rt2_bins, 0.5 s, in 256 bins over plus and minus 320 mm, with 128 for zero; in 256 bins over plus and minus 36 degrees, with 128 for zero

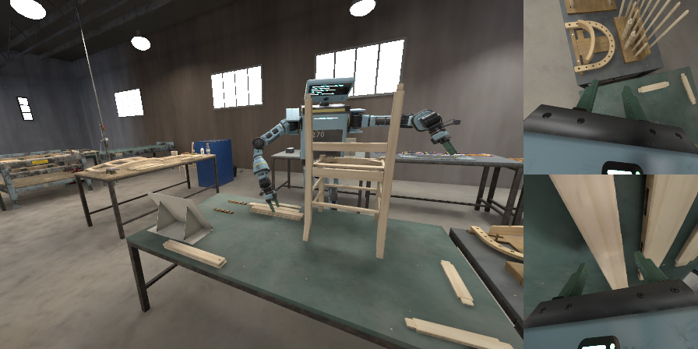R 312 -380 639, 13 37 -92, -94 34 0, 82. L 545 582 1073, 41 41 -82, 71 -70 0, 43. Base. Camera 1718 -299 1248, -96 -12 -24, -12 99 -4

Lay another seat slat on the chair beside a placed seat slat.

0 128 129 124 128 128 128 64 128 128 128 128 128 128 155 128 128 128
